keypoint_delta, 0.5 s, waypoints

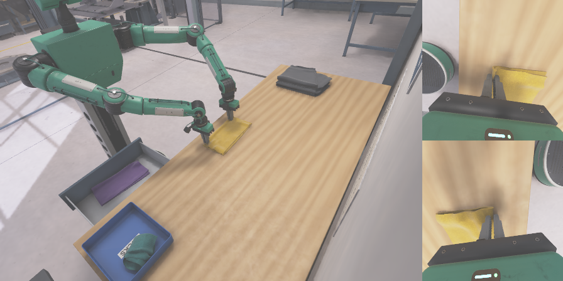R -111 828 925, 8 100 1, -80 6 59, 7. L 31 828 1111, 3 100 -7, 80 -7 -60, 5. Base. Camera 1646, -7 67 74, 99 10 0

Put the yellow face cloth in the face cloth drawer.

R493480503509498495517500489 L494479504509498492517500487 B499501500
